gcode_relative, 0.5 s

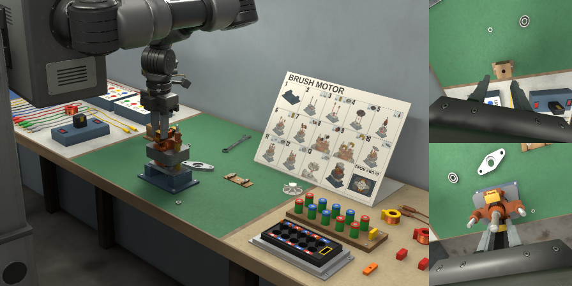R 349 -52 1041, -1 0 -100, 15 -99 0, 25. L 540 240 1033, 1 0 -100, -97 24 -1, 45. Base. Camera -483 -1360 1678, 57 72 -40, 79 -61 1

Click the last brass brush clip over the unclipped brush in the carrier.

T1 G91 G1 X-1.1 Y0.1 Z12.0 A-0.2 B0.1 C0.0 S14.7
